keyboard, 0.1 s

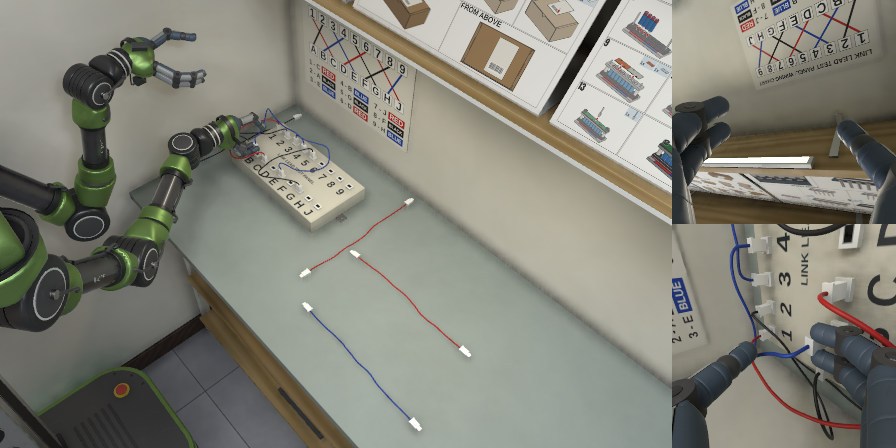R -221 1111 1270, 57 62 54, -43 78 -45, 43, tips 0 -31 145, 12 29 147, -12 29 147. L -315 775 1152, 91 22 34, -25 -35 90, 87, tips 0 53 145, 12 -51 146, -12 -51 147. Base. Camera 1218, 0 76 65, 100 0 0

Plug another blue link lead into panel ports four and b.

R> x1 L> x1
